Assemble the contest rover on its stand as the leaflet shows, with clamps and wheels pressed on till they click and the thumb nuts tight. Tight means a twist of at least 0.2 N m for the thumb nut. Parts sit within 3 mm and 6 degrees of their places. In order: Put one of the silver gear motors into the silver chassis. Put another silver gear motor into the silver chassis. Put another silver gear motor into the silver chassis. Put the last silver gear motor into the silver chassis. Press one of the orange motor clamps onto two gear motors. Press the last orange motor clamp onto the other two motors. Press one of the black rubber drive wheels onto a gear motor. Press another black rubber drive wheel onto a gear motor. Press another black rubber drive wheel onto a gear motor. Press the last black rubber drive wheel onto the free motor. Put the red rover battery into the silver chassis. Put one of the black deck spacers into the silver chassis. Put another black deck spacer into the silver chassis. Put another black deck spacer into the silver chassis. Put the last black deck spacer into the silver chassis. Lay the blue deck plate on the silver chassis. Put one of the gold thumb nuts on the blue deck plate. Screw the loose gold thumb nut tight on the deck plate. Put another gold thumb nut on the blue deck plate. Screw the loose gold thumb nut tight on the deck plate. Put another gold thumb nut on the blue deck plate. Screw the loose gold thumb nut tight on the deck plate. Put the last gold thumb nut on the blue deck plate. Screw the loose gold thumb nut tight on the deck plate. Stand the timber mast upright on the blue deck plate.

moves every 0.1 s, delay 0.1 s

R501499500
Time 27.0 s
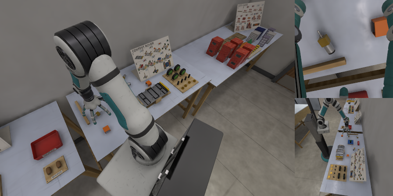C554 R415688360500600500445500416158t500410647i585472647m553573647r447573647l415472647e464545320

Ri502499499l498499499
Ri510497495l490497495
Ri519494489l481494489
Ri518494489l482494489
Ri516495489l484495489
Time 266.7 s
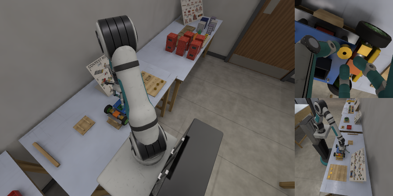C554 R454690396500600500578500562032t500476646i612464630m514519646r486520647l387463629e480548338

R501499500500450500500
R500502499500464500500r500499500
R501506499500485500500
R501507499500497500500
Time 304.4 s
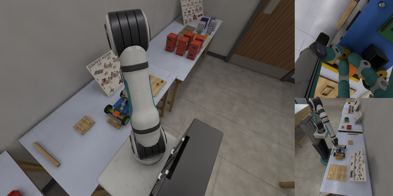C554 R472691383500600501456499590013t500486646i613463629m511509647r490511647l387463629e488542332

R501502500499554500500
R502502499499553500500t500500501m496502500r500498500
R502501499500554500500m496502500r501499500
R502501498500554500500
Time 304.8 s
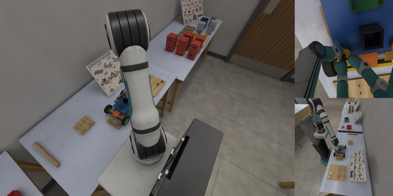C554 R473691384500600500535500594012t500486647i613463629m509511646r490509646l387463629e489542332

R501502498500553500500m497502500r501500500
R501502499500553500500r501501500
R501502499499554500500r502501500
R501502499499554500500r502502500
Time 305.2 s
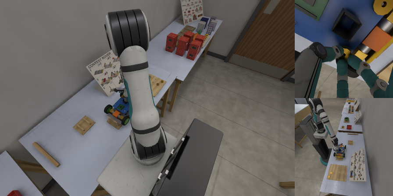C554 R472691384500600500591500541012t500486647i613463629m508512646r490509646l387463629e488542332

R501502499500553500500
R501502499500553500500
R501502499500554500500r502502501
R501502499500554500500
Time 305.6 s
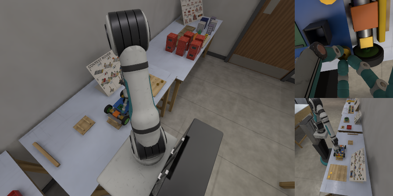C554 R473691384500600500593500464012t500486647i613463629m508512646r491510646l387463629e488542332

R501502499500553500500t500499500m498501501r502502501
R501502499500549500500
R501502499500531500500
R501502500500512500500r501502500
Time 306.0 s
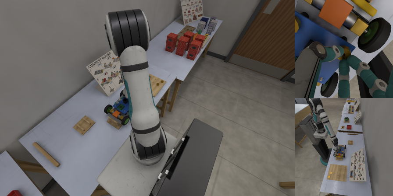C554 R473691383500600500552500415011t500486646i613463629m507512647r492511647l387463629e488542332

Rm500501500
Rr501502500
R500501499m501500500
R500499499
R501496499500497500500t500499501r500501501
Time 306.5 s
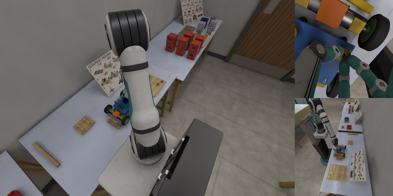C554 R473691383500600500550500414012t500486646i613463629m507512647r493512647l387463629e488542332

R501496499500479500500m501500500r499499500
R501498499500459500500
R500499500500449500500t500501500
R500500500500447500500m500499500
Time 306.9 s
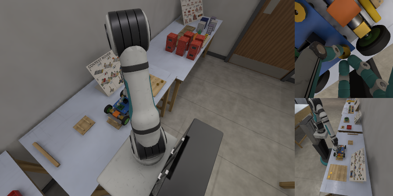C554 R473690383500600500587500450013t500485647i613463629m508512647r492512647l387463629e489541331

R501500500500448500500
R501499499500448500500
R501499499500448500500
R500499499500448500500
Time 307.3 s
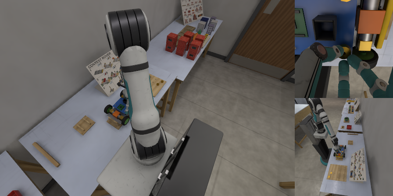C554 R473690383500600500596500527012t500486647i613463629m508511647r492512647l387463629e489541331

R500500500500448500500
R501500500500448500500
R501499500500448500500
R501499499500447500500
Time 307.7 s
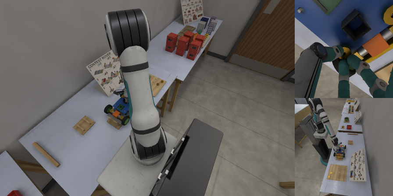C554 R473690383500600500549500587012t500486647i613463629m508511647r492512647l387463629e489541331

R500499499500447500500
R500499499500448500500
R501500500500448500500
R501500500500448500500
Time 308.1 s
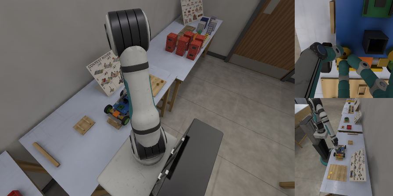C554 R473690383500600500471500596012t500486647i613463629m508511647r492512647l387463629e489541331

R501499499500448500500
R500499499500448499500
R500500499500448499500
R500500499500448500500
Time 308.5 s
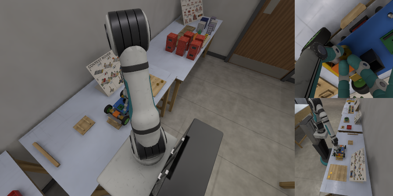C554 R473690383500600500412500547012t500486647i613463629m508511647r492512647l387463629e488541331

R501499500500447500500
R501499500500447500500
R501499499500448500500
R501499499500448500500
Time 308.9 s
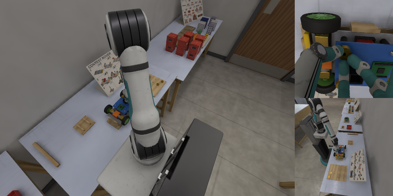C554 R473690383500600500405500470012t500486647i613463629m508511647r492512647l387463629e489541331

R500499499500448500500
R500500500500448500500
R501500500500448500500
R501499499500448500500
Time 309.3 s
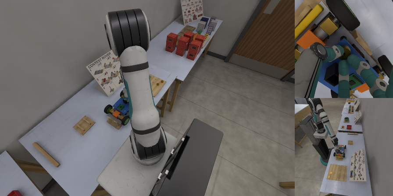C554 R473690383500600500455500411012t500486647i613463629m508511647r492512647l387463629e489542331

R501499499500448500500
R500501499500461500500
R500505500500483500500
R501505500500510500500
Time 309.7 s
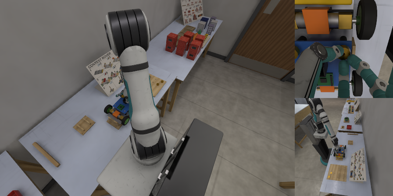C554 R472691383500600500508500400012t500487647i613463629m508511647r492512647l387463629e488542332

R501502499500535500500
R501502499500549500500t500499500
R501502499500553500500m500501500
R501502499500554500500
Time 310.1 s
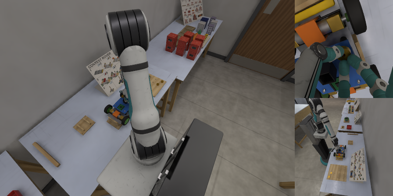C554 R473691383500600500448500415012t500487646i613463629m508511647r492512647l387463629e488542332

R501502500500554500500
R501502500500554500500t500499500r499499500
R501502500500554500500r499498500
R501502500500554500500t500499500r497497500
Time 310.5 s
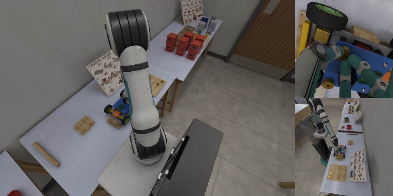C554 R472691383499600500403499478013t500486646i613463629m509512647r496514647l387463629e488542332

R501503501500554499500
R501502501499553499500r496495499
R502502500499553499500
R502502500500554500500t500501500r495495499
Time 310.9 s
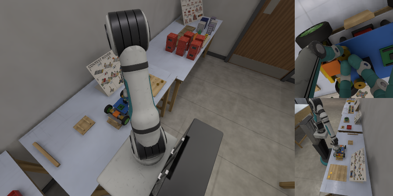C554 R472691384500600500416500554013t500485646i613463629m509511647r494514647l387463629e488542332

R502502499500554500500m498500500r494494500
R502502499500554500500m497503500
R502503500499554499500m497504500r497495499
R502503500499554499500m496503500r499497499
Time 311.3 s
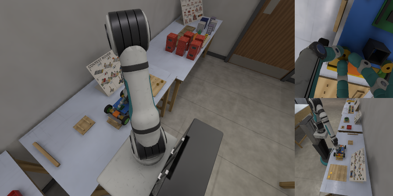C554 R472691384499600501480499598012t500486646i613463629m510510647r490509646l387463629e488542332

R501502499499553499500m496502500r499499500
R501502498500553500500m496503500
R502502498500554500500r501500500
R502502498500554500500
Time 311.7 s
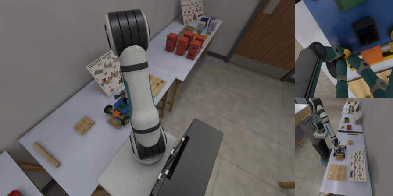C554 R472691384500600501556499583012t500486646i613463629m508511646r489509646l387463629e488542332

R501502499500553500500m497502500r501501500
R501502499500553500500r501502500
R501502499500554500500r502502500
R501502499500554501500t500499501
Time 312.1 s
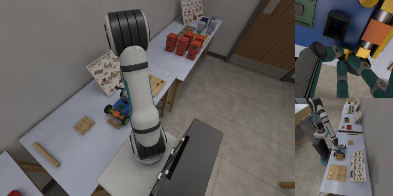C554 R472691384501600501598499518012t500486646i613463629m508512646r490510646l387463629e488542332

R501501499500553501500r502502501
R501502499500553500500r503502501
R501502499500554500500m498501501r502502501
R501502499500554500500m500500501
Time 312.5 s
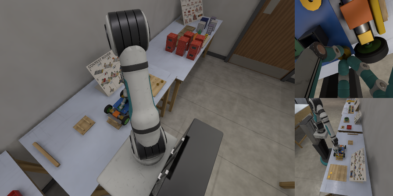C554 R472691384500600500582500443012t500486647i613463629m506513647r492511647l387463629e488542332

R501502500500547500500m501499500
R501502500500527500500m502499499r500502500
Rm502498499
hold
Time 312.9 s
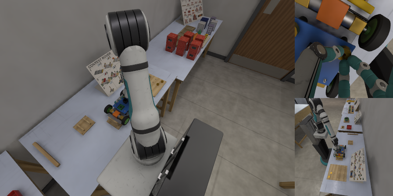C554 R472691384500600500551500414012t500487646i613463629m508512646r493512646l387463629e488542332

Rt500498501
R501501499
R501498499
R501496499500494500500r499499500
R501497500500474500500t500499500
R501499500500456500500t500501499
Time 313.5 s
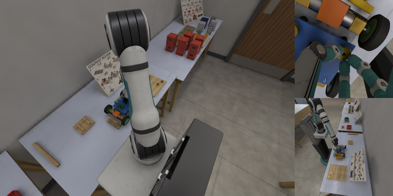C554 R472690383500600501558500419013t500485647i613463629m509511646r492512646l387463629e489541331

R501499499500449500500
R501499499500448500500
R501499499500448500500
R501500500500448500500
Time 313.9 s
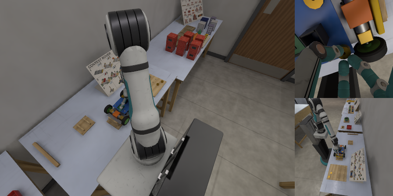C554 R473690383500600500598500482013t500486646i613463629m509511646r491512646l387463629e489541331

R500500500500448500500
R500499499500448500500
R501499499500448500500
R501499499500448500500
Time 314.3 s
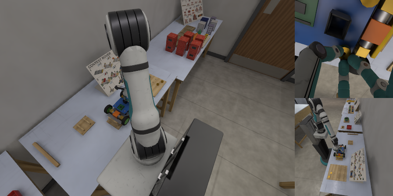C554 R473690383500600500582500557013t500486646i613463629m509511646r491512646l387463629e489541331

R501500500500448500500
R500500500500447500500
R500499500500447500500
R500499499500448499500
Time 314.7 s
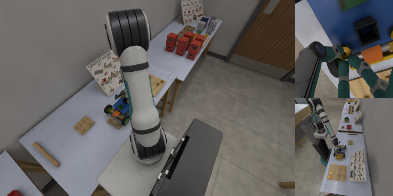C554 R473690383500600500516500599013t500486646i613463629m509511646r491512646l387463629e489542331

R501499499500448499500
R501500499500448500500
R501500500500448500500
R501499500500448500500
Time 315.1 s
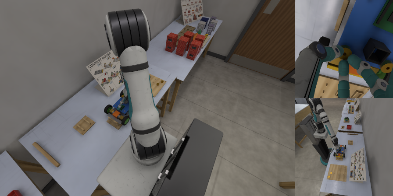C554 R473690383500600500441500581013t500486646i613463629m509511646r491512646l387463629e489542331

R500499499500448500500
R500499499500448500500
R500500499500447500500
R501500500500447500500
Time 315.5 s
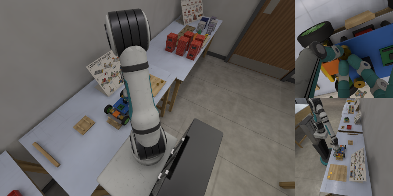C554 R473690383500600500401500515013t500486646i613463629m509511646r491512646l387463629e489542331

R501499500500448500500
R501499499500448500500
R501499499500448500500
R500499499500448500500
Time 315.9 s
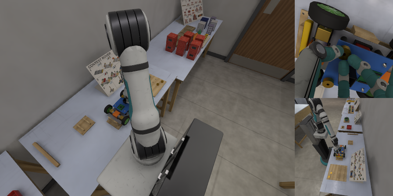C554 R473690383500600500420500440013t500486646i613463629m509511646r491512646l387463629e489542331

R500499500500448500500
R501500500500448500500
R501500499500449500500
R501502499501465500500
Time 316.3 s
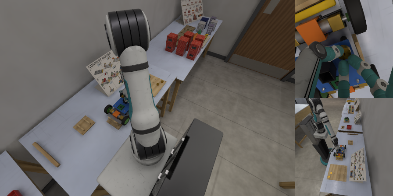C554 R473690383500600500487500401013t500486646i613463629m509511646r491512646l387463629e489542331

R500505499501488500500
R500504499500515500500
R501503500500538500500
R501503501500550500500r498501502
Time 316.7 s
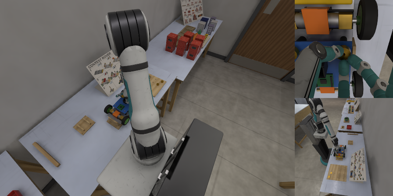C554 R472691383500600500491500400011t500486646i613463629m509511646r493511645l387463629e488542332

R501503501500553500500m499500500
R501503500500553500500
R502503500500553500500r497501502
R502503500500553500500r496501503
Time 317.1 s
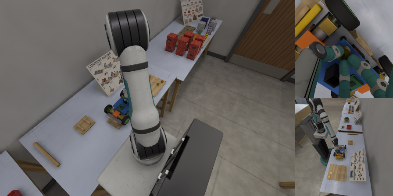C554 R472691383500600500424500436011t500486646i613463629m509511646r494511645l387463629e488542332

R502503500500553499500
R502503501500553499500r494501503
R501503501500553500500m499500500r493501503
R501503500500553500500r492501503
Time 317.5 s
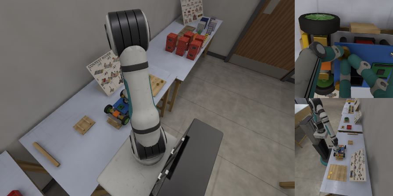C554 R472691384500600500400500508011t500486646i613463629m509511647r495511645l387463629e489542332

R502503500499553500500
R502503500499553500500r491502504
R502503500499553499500r490502504
R502503500500553499500r489502504
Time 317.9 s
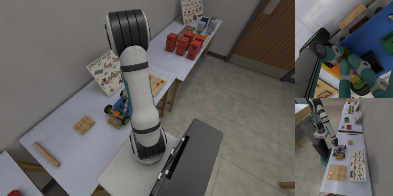C554 R472691383499600500435499576011t500486646i613463629m511509647r495512646l387463629e488542332

R502504501500553499500
R502504500499553500500m498503500r491503503
R502503499499553500500
R502503499499553500500m499504501r491505504
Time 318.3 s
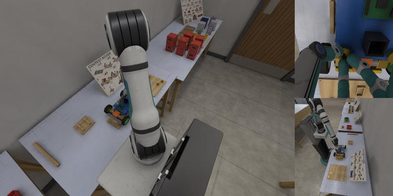C554 R472691384500600501508499600009t500486646i613463629m508510646r493509646l387463629e488542332

R501503498500553500500
R502503498500553500500r491506504
R502503498499553500500r491507504
R502503498499553500500m501500500
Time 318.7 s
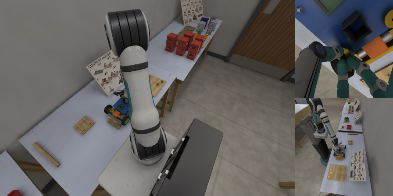C554 R472691384500600501576499565011t500486646i613463629m507513646r492509645l387463629e488542332

R501502498500553500500m501499500r491508505
R501502498500552500500
R501502497500539501500r491508505
R501502497500519501500r491507505
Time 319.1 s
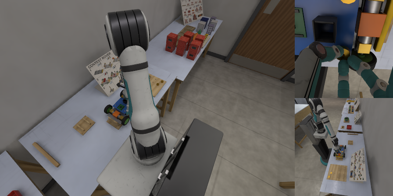C554 R472691384500600500600500496012t500486646i613463629m508512647r492511646l387463629e488542332

hold
hold
R500500497t500497500m502502500r488509505
R500497497499497500500t500494500m504504500r485513505
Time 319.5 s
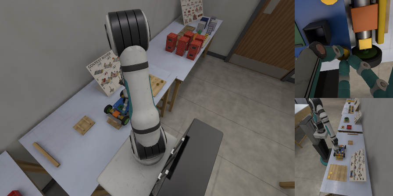C554 R473691384500600501599500487012t500486646i613463629m508512647r492512646l387463629e488542331

R501497498499479500500t500491500m505507500r487513503
R501498500500459500500r501503498
R501499500500451500500r506497496
R500500499500449500500
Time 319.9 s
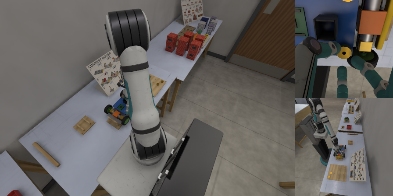C554 R473690383500600500596500528034t500477646i613463629m513518646r481523649l387463629e489542331

R500500499500448500500
R501499499500448500500
R501499500500449500500
R501499500500449500500
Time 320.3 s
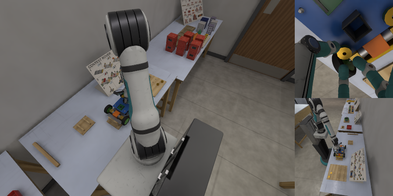C554 R473690383500600500548500588031t500477646i613463629m513519647r486519646l387463629e489542331

R501500500500449500500
R501500499500449500500
R500502499500460500500
R500505499500481500500
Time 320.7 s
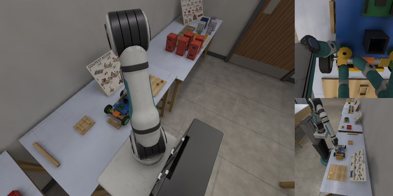C554 R473690383500600500475500597031t500477646i613463629m513519647r486519646l387463629e488542331

R500507500500495500500
R501506500
R501503500
hold
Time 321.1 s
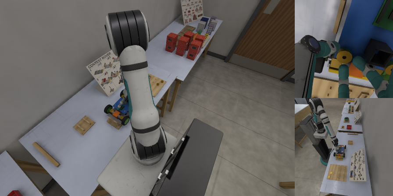C554 R473693383500600500466500594031t500477646i613463629m513519647r486519646l387463629e488543333

hold
Rt500501500m499498500r501499500
Rt500504500m497496500r503496500
hold
Rt500504500m497496500r503496500
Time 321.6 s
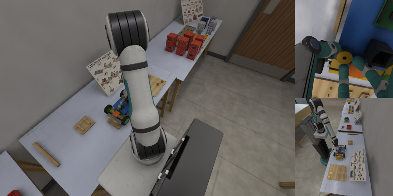C554 R473693383500600500466500594025t500480646i613463629m512517647r487517647l387463629e488543333

Rt500504500m500499500r503496500
Rt500504500r503496500
Rt500501500m498498499r501499500
Rt500508495i497501503m493491495r505494495l501501501
Rt500514491i494502505m490486491r509489491l505502504
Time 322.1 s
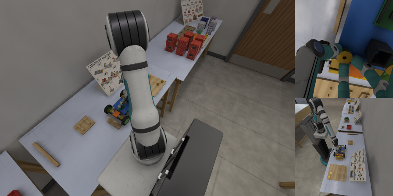C554 R473693383500600500466500594022t500482647i613463629m512516647r489515648l387463629e488543333

Rt500515491i494502505r509488491l508503507
R501499499500502500500i494502505l507502506
R501499499500509500500t500515491i494502505m490487491l505501503
R500499499500516500500i494502505r509489492l503501502
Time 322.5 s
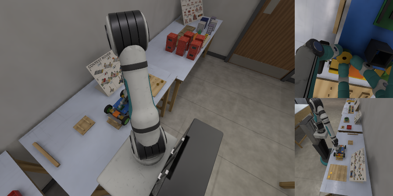C554 R473693383500600500469500595019t500483646i606466635m511515647r490514646l397467638e488543334

R500499499500520500500t500516491i494502504m489487491r509488492
R501499499500521500500i494502504l505502503
R501499499500521500500t500517490i493502504m488486490r510486491
R500499499500520500500i493502504m487486490l505502503
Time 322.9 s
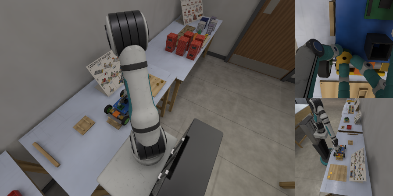C554 R473694383500600500498500600019t500483646i599468640m512514647r491514646l402468641e488543334

R500499499500520500500i494502503l505501502
R500499499500519500500t500518489i495502503m486486489l504501502
R500499499500512500500t500519488i496501502m485485488r510485489l504501502
Rt500520488i497501501m484485488r510484489l504502502
